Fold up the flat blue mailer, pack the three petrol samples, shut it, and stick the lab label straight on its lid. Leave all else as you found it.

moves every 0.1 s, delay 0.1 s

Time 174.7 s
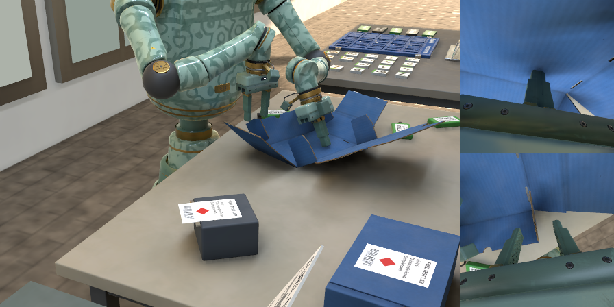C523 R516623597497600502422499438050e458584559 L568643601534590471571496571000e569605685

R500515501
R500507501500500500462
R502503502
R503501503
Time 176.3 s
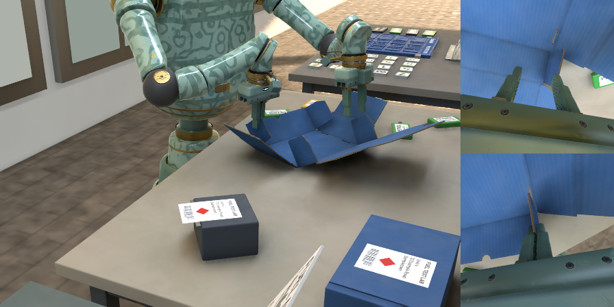C523 R517629598497600503422499438002e457590563 L587618599507599491577500563050e580589672

L522500505503501503500
L507500502
hold
hold
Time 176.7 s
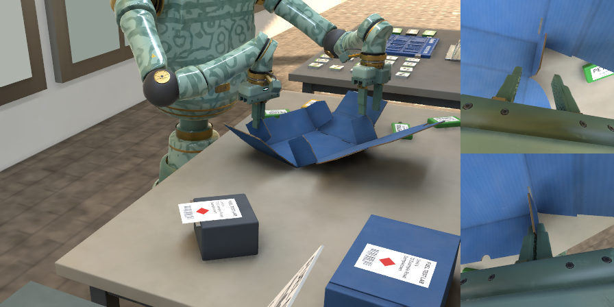C523 R517629598497600503422500438002e457590563 L595618601503600495579501562050e583585672

hold
hold
R499500501
hold
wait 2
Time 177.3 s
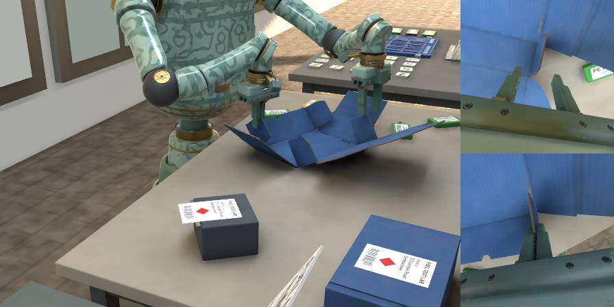C523 R517629598497600502422500438002e457590563 L595618601503600495578501562050e583585672

L500511497
L501523494
L501526495
L500523498500500499488
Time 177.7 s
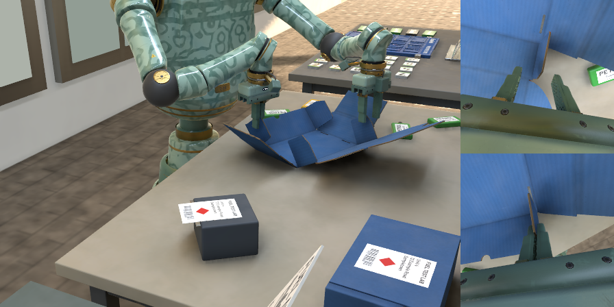C523 R517629598497600503422500438002e457590563 L595624599503600496578501562050e580588671

L500515500
L500507500499500500462e495506500
L498502498
L496500497
